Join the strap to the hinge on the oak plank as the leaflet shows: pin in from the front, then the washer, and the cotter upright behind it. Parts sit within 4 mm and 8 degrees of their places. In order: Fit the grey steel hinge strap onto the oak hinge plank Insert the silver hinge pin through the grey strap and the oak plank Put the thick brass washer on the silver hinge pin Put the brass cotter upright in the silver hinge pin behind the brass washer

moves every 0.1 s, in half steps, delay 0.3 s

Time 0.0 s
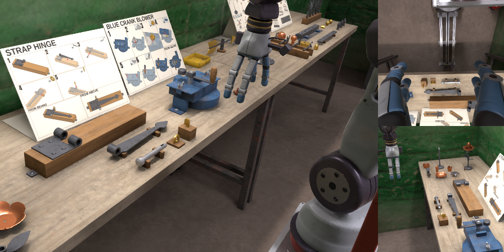C529 R548595489500600500446500416126t518426647i518574647m482574647r482426647e603507417

hold
B505500500
B518500500
B535500500
B548500500
B551500500
B545500500
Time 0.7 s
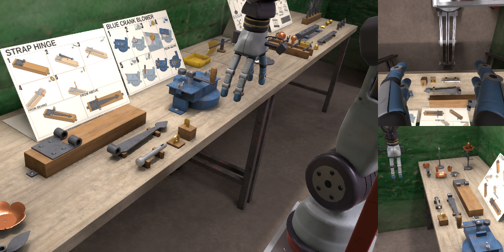C529 R545594491500600500446500416126t518426647i518574647m482574647r482426647e601507418

B530500500
hold
hold
hold
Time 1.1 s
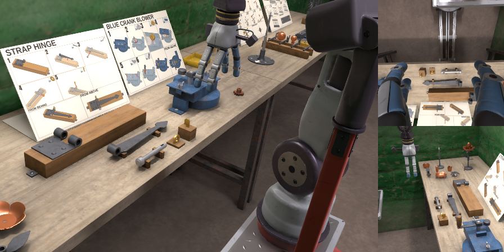C529 R529595502500600500446500416126t518426647i518574647m482574647r482426647e585507428

hold
hold
hold
R481516507500504500500t500502500i500498500m500498500r500502500
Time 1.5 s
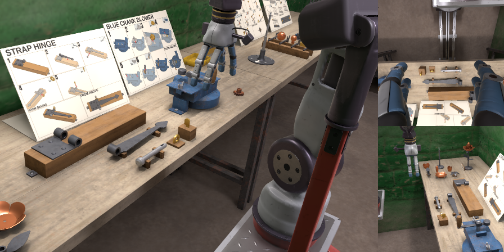C529 R528595502500600500446500416126t518426647i518574647m482574647r482426647e582507430

R458532515500508500500t500506500i500494500m500494500r500506500
R439546522500518500500t500509500i500491500m500491500r500509500
R436550523500528500500t500510500i500490500m500490500r500510500
R436550523500536500500t500509500i500490500m500490500r500510500
R443544520501540502500t500507500i500490500m500490500r500510500
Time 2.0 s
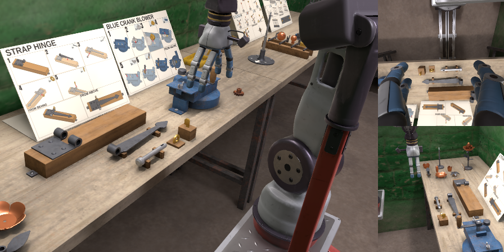C529 R524598504500600500444500417126t518429647i518571647m482571647r482429647e580507434

R450538516501540502500t500505500i500490500m500490500r500510500
R455534517500540500500t500505500i500489500m500489500r500511500
R457532516500540500500t500506500i500489500m500489500r500511500
R460532514501540502500t500508500i500489500m500489500r500511500
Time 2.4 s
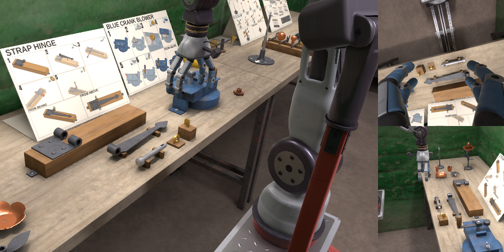C529 R511607508500600500426500432100t518441647i518558647m482558647r482442647e569508445

R460530514501540502500t500508500i500489500m500489500r500511500
R462530513500540500500t500508500i500489500m500489500r500511500
R462530513500540500500t500508500i500495500m500495500r500505500
R462530513501540502500t500509500i500495500m500495500r500505500
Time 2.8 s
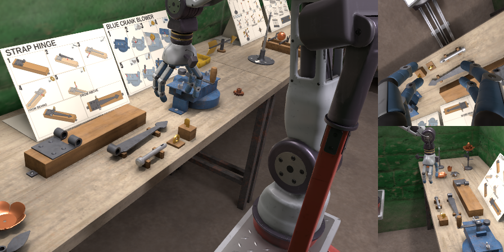C529 R502614511500600500410500456079t518449647i518544647m482544647r482456647e561510452

R462530513501540502500t500509500
R462530513500538500500t500505500
R462530513500538500500t500501499i500498499m500498499r500502499
R462534513500540500500t500502500i500500499m500500499r500500499
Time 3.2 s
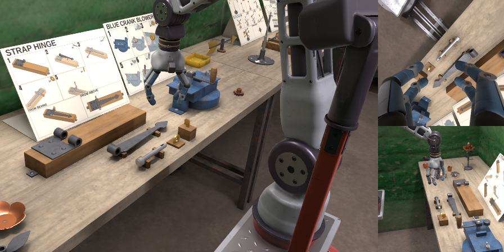C529 R494620514500600500401500483060t518460647i518535647m482535647r482465647e554512459

R460536514500540500500t500502500
R458540515500540500500i500501500m500501500r500499500
R457544516501540502500
R457552516501538502500
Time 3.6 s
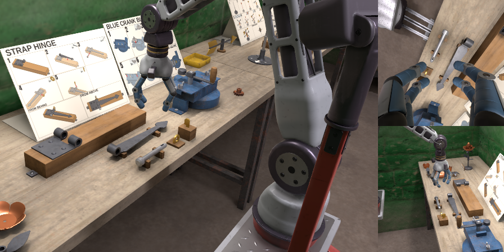C529 R487626517500600500401500511052t518465647i518532646m482532646r482468646e546516464

R457562516500536500500
R458570515500532500500
R470568512501522502500
R485556505501512502500
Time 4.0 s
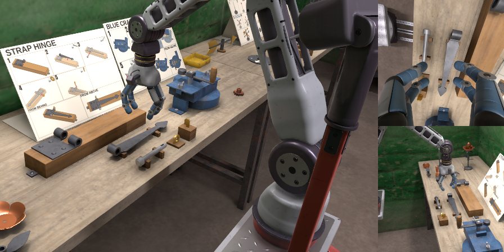C529 R478635520500600500408500538051t518467647i518533646m482533646r482467646e537521470

R496532502
R498512501
hold
hold
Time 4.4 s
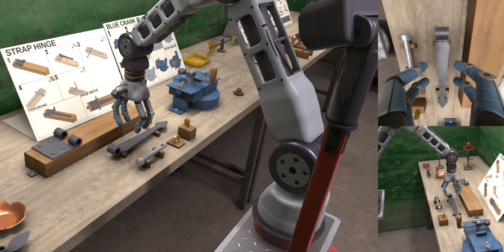C529 R471649523500600499415500553051t518467647i518533646m482533646r482467646e528528477

R504522509
R508544516
R507558515
R503556505502500499500
R500548500
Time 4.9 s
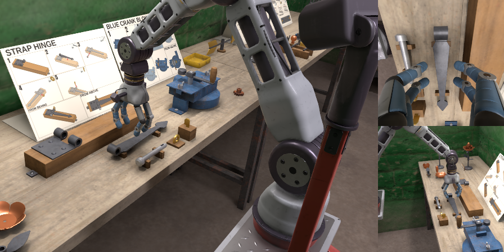C529 R471651523500600500416500554051t518467647i518533646m482533646r482467646e527529478

R502536499
R502518499
hold
hold
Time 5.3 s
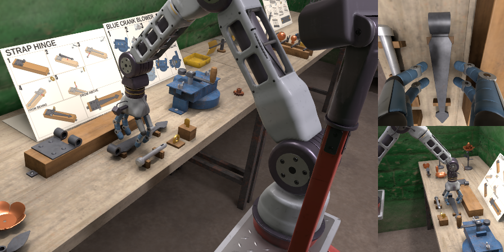C529 R472663525500600500416500554051t518467647i518533646m482533646r482467646e523534482

hold
Rt500502500i500499500m500499500r500501500
Rt500506500i500495500m500495500r500505500
Rt500509500i500492500m500492500r500508500
Rt500510500i500490500m500490500r500510500
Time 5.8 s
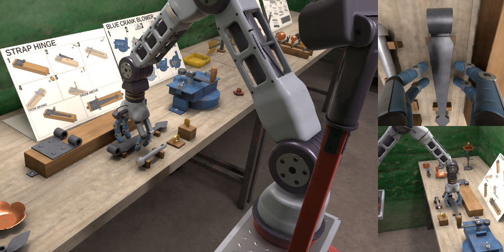C529 R472665525500600500416500554051t518467647i518533646m482533646r482467646e522535483

Rt500510500i500489500m500489500r500511500
Rt500503499i500497499m500498499r500502499
Rt500509496i500488496m500491497r500508497
Rt500515493i500479492m500482493r500516493
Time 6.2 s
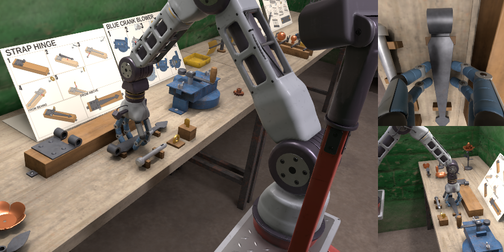C529 R472665525500600500416500554035t518475647i518526647m482525646r482475646e522535483

Rt500517494i500477492m500480493r500519493
Rr500517494
hold
hold
hold
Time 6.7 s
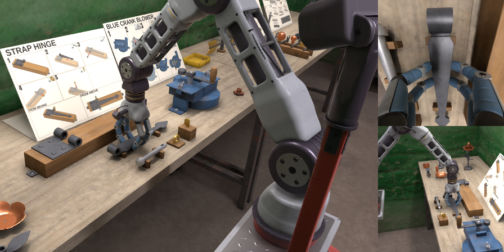C529 R472665525500600500415500553033t518477646i518525646m482522646r482479645e522535483

hold
hold
R500498500
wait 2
R500474500
R497448499
R494420501
R484410499
R454424497
R423452496
R403482494500500500500
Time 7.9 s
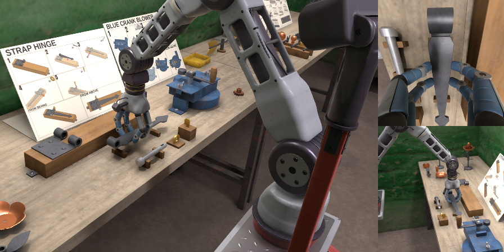C529 R472657525500600500416500554033t518477646i518525646m482522646r482479645e525532480

R400494494503500501500
R406502493
R418502494
R437500496
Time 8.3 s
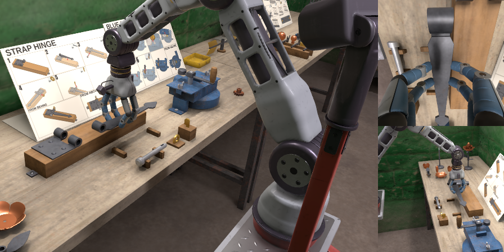C529 R459646524500600500416500554033t518477646i518525646m482522646r482479645e522532477

R453500498
R475498498
hold
hold
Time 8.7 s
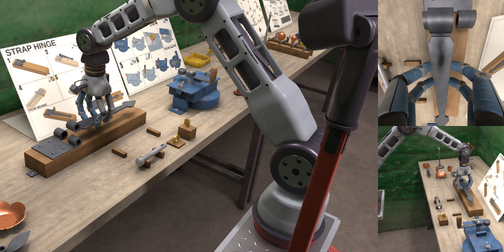C529 R442646523500600501416499554033t518477646i518525646m482522646r482479645e512541478

R500496500
R500498500
R499506503498500501500
R500518504i500477491r500516495
R502526504496498502500
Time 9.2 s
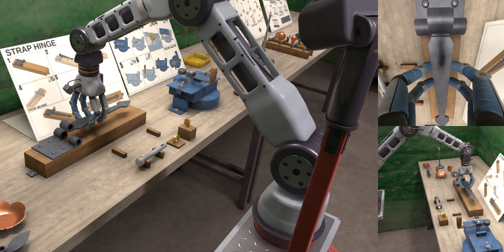C529 R438646523500600501416499554033t518477646i518525646m482522646r482479645e510542478

R503526501495498503500
R501522502495498503500
R500518500
R500510500
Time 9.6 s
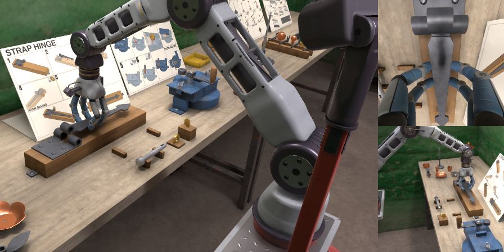C529 R438650523499600500415499553032t518477646i518525646m482522646r482478646e509544479

hold
hold
hold
R499500498t500509497i500488496m500491497r500509497
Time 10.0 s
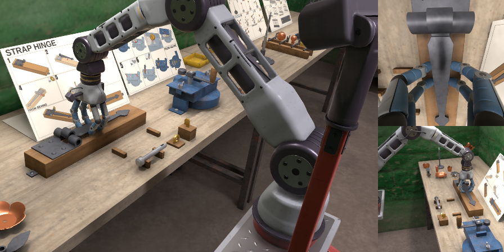C529 R438654523498600497415500552032t518476646i518525646m482522646r482478646e508546481

Rt500501500i500499500m500499500r500501500
Rt500499500i500501500m500501500r500499500
hold
Rt500499500m500501500r500499500
Ri500501500
Rt500495500i500505500m500505500r500495500
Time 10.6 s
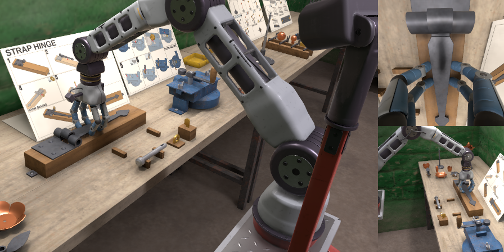C529 R438654523498600498415500552036t518475647i518526646m482523646r482477646e508546481

Rt500495500m500506501r500493501
Rm500506501
Ri500501501
R502488499m500504501r500497501
R504466498m500503500r500497500
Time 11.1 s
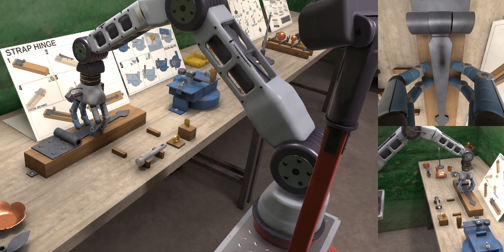C529 R438654523498600497415500552043t518471647i518529646m482527646r482473646e508546481

R520454491
R548460475
R573474462m500499500
R585486456502500499500
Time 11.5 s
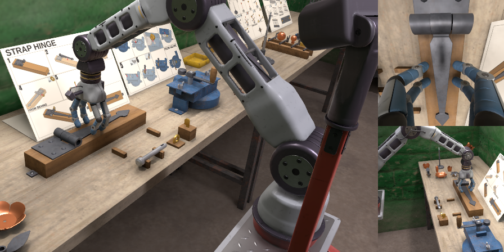C529 R439651523498600497415500552045t518469647i518531647m482531647r482469647e509544480

R591496453r500501500
R594498450501500497500
R592500451501500497500
R592500451501500497500
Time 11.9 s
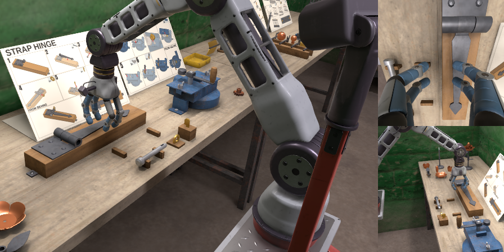C529 R451646517498600498415499552045t518469647i518531647m482531647r482468646e519533475

R587504455501500497500
R578512459
R560526468
R539536480
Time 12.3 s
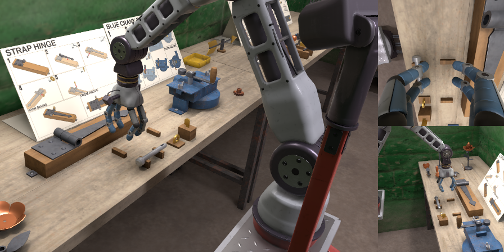C529 R470646507499600499415499552045t518469647i518531647m482531647r482469646e531523467

R520534491
R507518497
R502504499502500499500
hold
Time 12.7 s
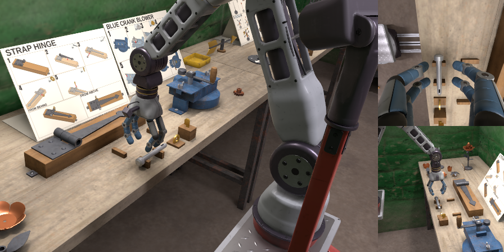C529 R483650500499600500415500552045t518469647i518531647m482531647r482469646e536519464

hold
hold
R497516499t500504500i500496500m500497500r500503500
R497532499t500505500i500494500m500495500r500505500
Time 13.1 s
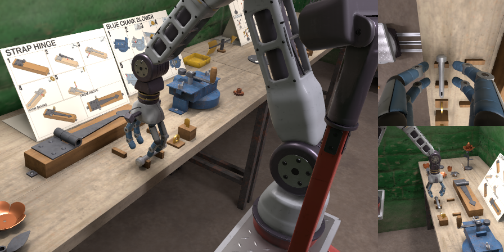C529 R484653499500600500415500552045t518469647i518531647m482531647r482469646e536520465

R497542499500502500500t500505500i500495500m500495500
R499540498t500503499i500495499m500495499r500504499
R499534498498502501500t500508498i500489497m500489497r500511497
R500526500t500500501i500501500m500500501r500501500
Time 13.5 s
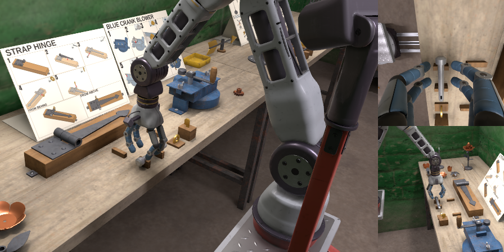C529 R484657499500600500415500553037t518474647i518526647m482527647r482473646e534521466

Rt500498501i500503501m500503501
R500506500i500506502
R500500500i500502500r500498501
hold
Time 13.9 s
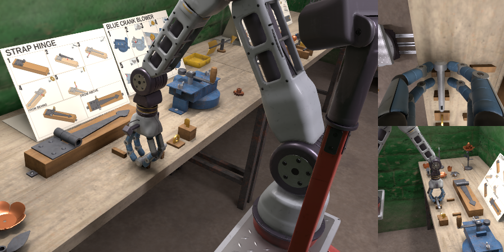C529 R483663499500600499416500554028t518477647i518522646m482522646r482478645e529524469

Rt500502500i500497500m500498500r500501500
Rt500506500i500494500m500495500r500505500
Ri500491500m500492500r500508500
Rt500506500i500495500m500495500r500505500
Rt500501500i500498500m500495500r500505500
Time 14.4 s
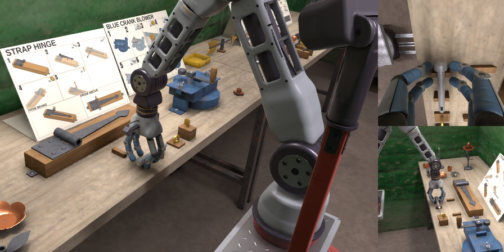C529 R483663499500600499416500554031t518476647i518524647m482524646r482476647e529525469

Rt500502499i500497499m500499500r500501500
Rt500508497i500488496m500491497r500510497
Rt500515494i500479491m500482492r500518492
R500496500t500519492i500474488m500478489r500522489
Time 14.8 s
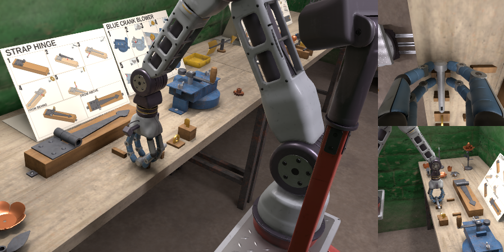C529 R483663499499600499416500554023t518480647i518519647m482517647r482483647e529524469

R500476500m500481491r500519490
R497454499502494499500m500482492r500519491
R490446493502476499500
R483452486500456500500t500517493
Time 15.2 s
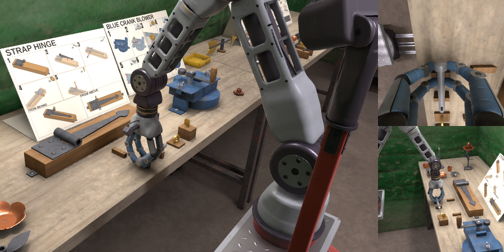C529 R483663499500600499416500554020t518482646i518518646m482513645r482487645e529525469

R476468480500444500500
R475484479500440500500
R475496479499438498500
R477498480499438498500
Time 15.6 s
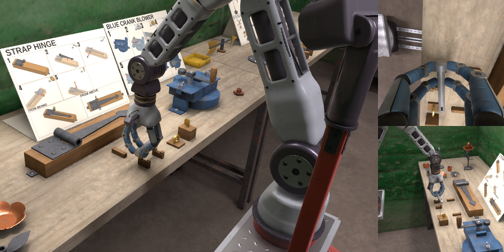C529 R481653497500600500406500535020t518482646i518518646m482513645r482487645e534521465

R476500480500438500500
R477500480500438500500
R477500480500438500500
R478500481500438500500
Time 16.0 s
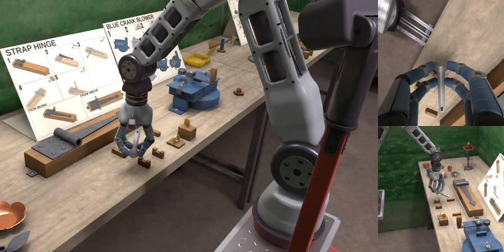C529 R476652493501600500400501492020t518482646i518518646m482513645r482487645e532521463

R476500480500438500500
R473500480500440500500
R470500474499440503500
R467500471499444503500
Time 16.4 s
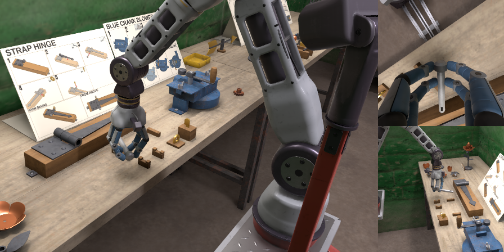C529 R472653489501600500413501450020t518482646i518518646m482513645r482487645e529522461

R468500473500458500500
R472500478500474500500
R484500485
hold
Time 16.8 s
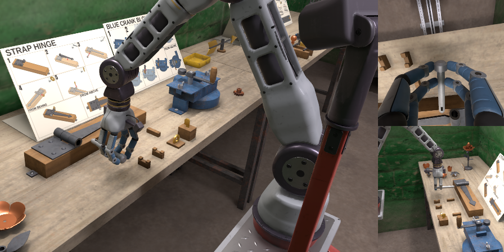C529 R465653484500600500440500420020t518482646i518518646m482513645r482487645e526523459

hold
hold
hold
Rr500518492
R501500502
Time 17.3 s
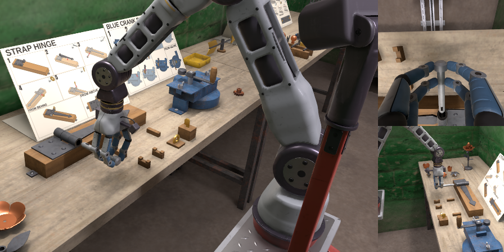C529 R462653481500600499446500416020t518482646i518518646m482513645r482487645e524524458

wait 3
R493498503
R484500508
R475500514
R473500517
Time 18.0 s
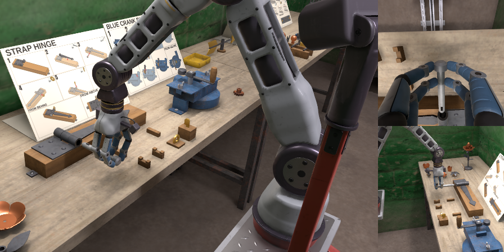C529 R463653482500600499446500416020t518482646i518518646m482513645r482487645e524524458

R469498519
R469498519
R469498519
R467498520501498502500
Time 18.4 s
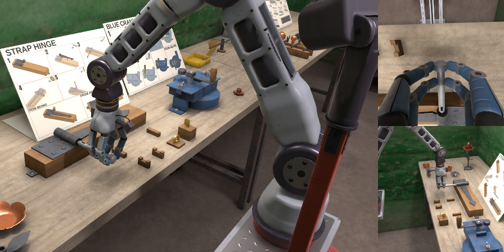C529 R458653484501600499446500416020t518482646i518518646m482513645r482487645e521526459

R467500520
R467500520501500502500
R469500519
R471500518
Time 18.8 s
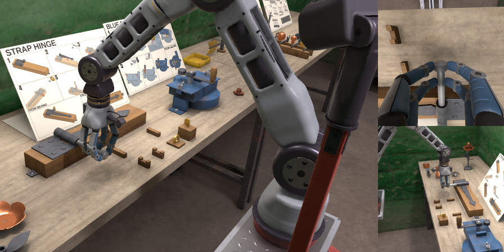C529 R452653488500600499447500415020t518482646i518518646m482513645r482487645e517529461

R474498516
R480498514
R488498508
hold
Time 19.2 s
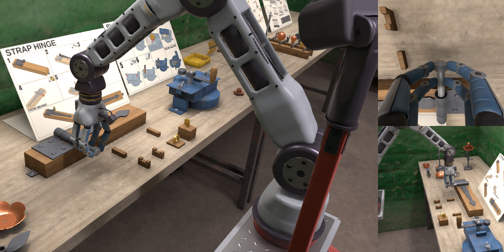C529 R446653492500600499447500415020t518482646i518518646m482513645r482486645e513533464

hold
R500498500
Rm500503499r500497499
Rm500504499r500496499
